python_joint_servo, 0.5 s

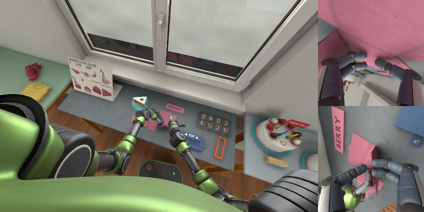R joints -38 -14 93 -51 -23 -123, 448 0 70, 41 14 -90, -85 -29 -44, 8, tips 0 -16 130, 12 11 127, -12 8 126. L joints -3 -1 72 30 -34 -159, 491 72 9, 2 -67 -74, 92 30 -25, 15, tips 0 17 129, 12 -16 132, -12 -15 130. Torso joints 752. Base. Camera 90 13 960, 48 10 -87, 21 -98 0
right.servo_j([-0.662, -0.241, 1.622, -0.892, -0.395, -2.146])
right.gripper.move(0.008)
right.move_thumb(0.000, -0.016, 0.130)
right.move_index(0.012, 0.011, 0.127)
right.move_middle(-0.012, 0.008, 0.126)
left.servo_j([-0.059, -0.012, 1.252, 0.525, -0.600, -2.770])
left.gripper.move(0.015)
left.move_thumb(0.000, 0.017, 0.129)
left.move_index(0.012, -0.016, 0.132)
left.move_middle(-0.012, -0.015, 0.130)
torso.move(0.752)
base.move(0.000, 0.000, 0.000)

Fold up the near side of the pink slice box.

right.servo_j([-0.610, -0.138, 1.642, -0.471, -0.608, -2.547])
right.gripper.move(0.015)
right.move_thumb(0.000, -0.017, 0.130)
right.move_index(0.012, 0.016, 0.132)
right.move_middle(-0.012, 0.017, 0.134)
left.servo_j([-0.062, -0.002, 1.217, 0.538, -0.590, -2.783])
left.gripper.move(0.030)
left.move_thumb(0.000, 0.031, 0.136)
left.move_index(0.012, -0.019, 0.133)
torso.move(0.750)
